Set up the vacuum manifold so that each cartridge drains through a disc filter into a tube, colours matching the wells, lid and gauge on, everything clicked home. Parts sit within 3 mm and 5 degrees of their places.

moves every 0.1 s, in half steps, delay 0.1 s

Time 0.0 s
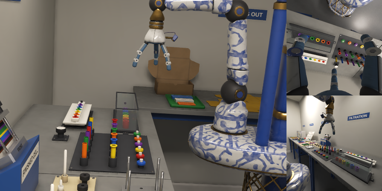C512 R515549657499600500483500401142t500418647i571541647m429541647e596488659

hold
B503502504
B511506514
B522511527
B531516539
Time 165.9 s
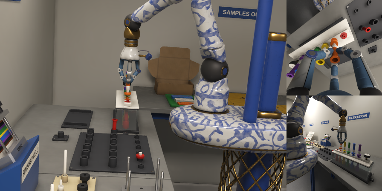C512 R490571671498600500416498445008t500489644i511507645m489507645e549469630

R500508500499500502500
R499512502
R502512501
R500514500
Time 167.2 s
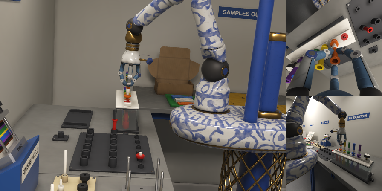C512 R490574672496600499416496445008t500490644i510507644m489507645e547470631

R500492500t500500499i499500500m501500500
Rt500500499i500501500m500501500
Rt500500499i500501499m500501499
Rt500499499i501501499m499501499
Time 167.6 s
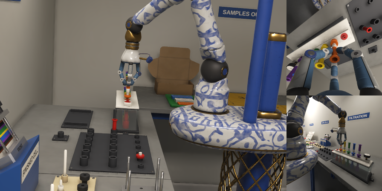C512 R490573672497600499416497445013t500487644i513508646m487508646e548470630

Rt500495500i504502499m495503499
Rt500491501i507503500m493504500
Rt500492502i506503501m494503501
Rt500495502
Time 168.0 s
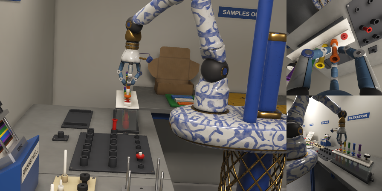C512 R490573672497600499416497445027t500479645i518511645m482511646e548470630

Ri502501501
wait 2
R500482500t500497500i503501500m497502500
R499460497
R498440495500496500500
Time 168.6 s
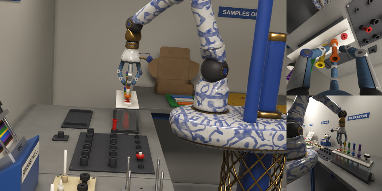C512 R490570671497600499416497445033t500475646i521512646m479512646e551469631

R496434488501492498500
R491456470501488498500
R487490449501484498500
R481526431501480498500e486508470
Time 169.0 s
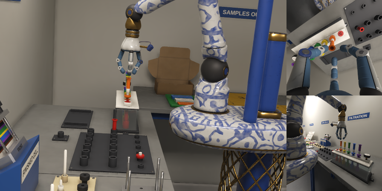C512 R488560667497600499420497440036t500474646i522513646m478513646e557467633

R480552424499478497500
R479568422499476497500
R482574425501476498500
R483576428501476498500
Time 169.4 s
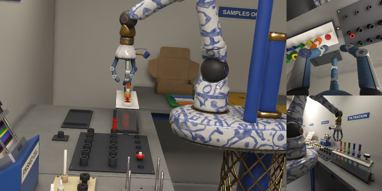C512 R484571651500600500432500427036t500474646i522513646m478513646e550471623

R481578431500476500500e458532454
R481582436498476499500
R485586442497476501500
R489592459499478502500
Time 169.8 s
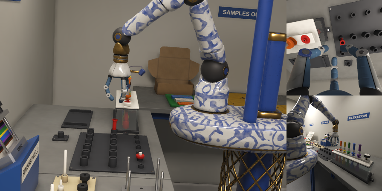C512 R481588636501600501445501416036t500474646i523513646m478513646e540478614

R493592475499482502500
R496574488e458534487
R499552497e471526492
R502528501e484514497
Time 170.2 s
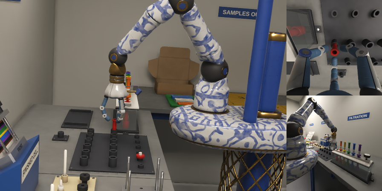C512 R479606631501600501454501411036t500474646i523513646m478514646e531486611

R502512501
R500504500
R500502500500498500500
hold
